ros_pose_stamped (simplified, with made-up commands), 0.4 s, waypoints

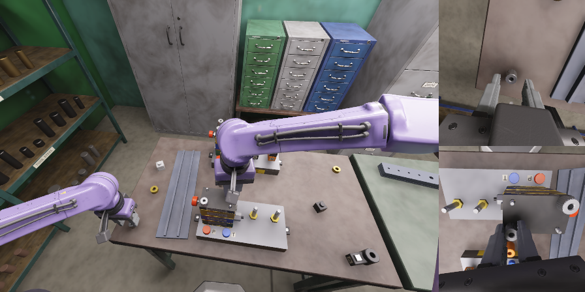R 387 -9 196, -1 0 -100, -15 99 0, 20. L 327 326 47, 0 0 -100, 5 -100 0, 37. Base. Camera 129 6 671, 67 5 -74, 8 -100 0
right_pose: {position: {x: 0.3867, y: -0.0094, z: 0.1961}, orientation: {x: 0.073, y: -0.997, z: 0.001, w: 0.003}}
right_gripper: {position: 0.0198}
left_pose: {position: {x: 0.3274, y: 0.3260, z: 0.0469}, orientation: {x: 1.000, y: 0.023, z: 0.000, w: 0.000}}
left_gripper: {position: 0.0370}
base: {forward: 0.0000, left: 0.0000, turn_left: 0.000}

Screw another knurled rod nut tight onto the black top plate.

right_pose: {position: {x: 0.3856, y: -0.0094, z: 0.1970}, orientation: {x: -0.291, y: -0.957, z: 0.002, w: 0.001}}
right_gripper: {position: 0.0001}
left_pose: {position: {x: 0.3271, y: 0.3263, z: 0.0468}, orientation: {x: 1.000, y: 0.023, z: 0.000, w: 0.000}}
